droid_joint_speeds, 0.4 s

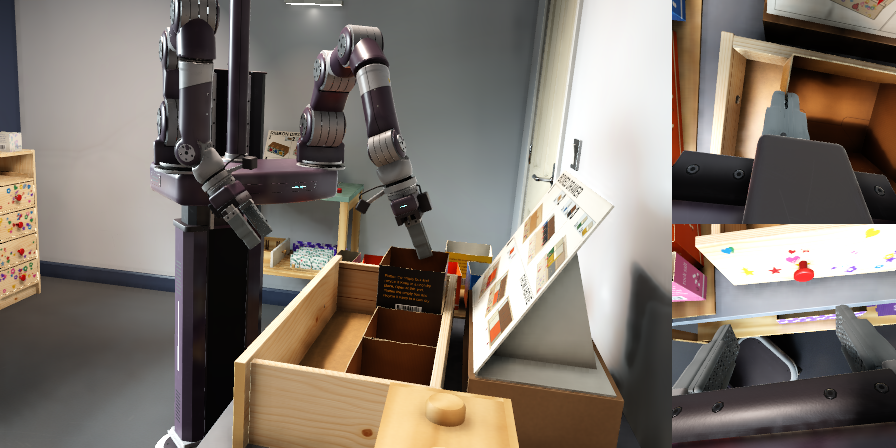R joints 11 -3 57 133 125 43 -8, 297 -109 191, 42 49 -76, 75 -66 0, 94. L joints -14 30 30 86 -48 28 99, 532 149 189, 31 28 -91, 68 -73 0, 1. Torso joints 766. Base. Camera 1433 -692 498, -81 55 -21, 55 83 6

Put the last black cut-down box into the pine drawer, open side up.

[0.00, 0.00, 0.00, 0.00, 0.00, 0.00, 0.00, 0.00, 0.00, 0.26, 0.24, -0.29, -0.34, -0.13, 0.38, 1.00, 0.000, 0.000, 0.000, 0.000]
